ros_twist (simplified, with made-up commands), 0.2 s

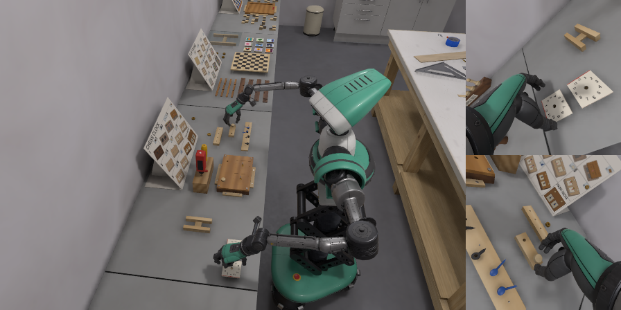R 540 -440 918, -1 -2 -100, 87 50 -1, 34, tips 15 23 124, 23 72 126, 6 71 125, -10 40 66, -22 39 60. L 424 476 944, 0 0 -100, -100 0 0, 84, tips 15 3 125, 24 -96 125, 6 -96 125, -10 -40 66, -21 -39 60. Base. Camera 334 1166 2155, 9 -73 -68, -99 -13 1

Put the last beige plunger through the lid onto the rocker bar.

right_twist: {linear: {x: 0.000, y: -0.003, z: -0.057}, angular: {x: 0.00, y: 0.00, z: 0.00}}
right_gripper: {position: 0.030}
right_thumb: {thumb_x: -0.001, thumb_y: 0.010, thumb_z: 0.005}
right_index: {index_x: 0.000, index_y: -0.013, index_z: 0.000}
right_middle: {middle_x: -0.002, middle_y: -0.014, middle_z: 0.000}
right_ring: {ring_x: 0.000, ring_y: 0.000, ring_z: 0.000}
right_little: {little_x: 0.000, little_y: 0.000, little_z: 0.000}
left_twist: {linear: {x: 0.000, y: 0.000, z: 0.000}, angular: {x: 0.00, y: 0.00, z: 0.00}}
left_gripper: {position: 0.083}
left_thumb: {thumb_x: 0.000, thumb_y: 0.000, thumb_z: 0.000}
left_index: {index_x: 0.000, index_y: 0.000, index_z: 0.000}
left_middle: {middle_x: 0.000, middle_y: 0.000, middle_z: 0.000}
left_ring: {ring_x: 0.000, ring_y: 0.000, ring_z: 0.000}
left_little: {little_x: 0.000, little_y: 0.000, little_z: 0.000}
cmd_vel: {linear: {x: 0.000, y: 0.000}, angular: {z: 0.00}}
